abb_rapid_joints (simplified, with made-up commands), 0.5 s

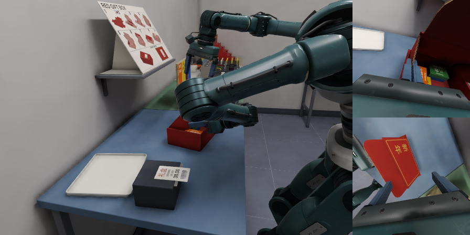R joints 97 16 -87 88 87 -87 -13, 503 3 263, 22 9 -97, 97 -9 21, 105. L joints 70 31 -120 121 -14 -100 121, 457 130 104, 95 11 -30, 13 -99 5, 2. Torso joints 419. Base. Camera 67 802 453, 53 -76 -38, -83 -55 -4
T_ROB_R: MoveAbsJ [97.2,16.1,-86.7,88.5,86.5,-86.6,-12.8], v10, fine, tool0;
T_ROB_R: g_MoveTo 104.9;
T_ROB_L: MoveAbsJ [70.4,31.4,-120.3,121.4,-14.2,-100.1,121.1], v10, fine, tool0;
T_ROB_L: g_MoveTo 2.4;
Set_torso [419.3];
Set_base [0.0,0.0,0.0];

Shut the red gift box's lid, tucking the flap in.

T_ROB_R: MoveAbsJ [95.5,3.0,-88.9,71.9,87.4,-89.7,-25.6], v150, fine, tool0;
T_ROB_L: MoveAbsJ [70.5,31.5,-120.2,121.4,-14.0,-99.7,121.2], v10, fine, tool0;
T_ROB_L: g_MoveTo 3.1;
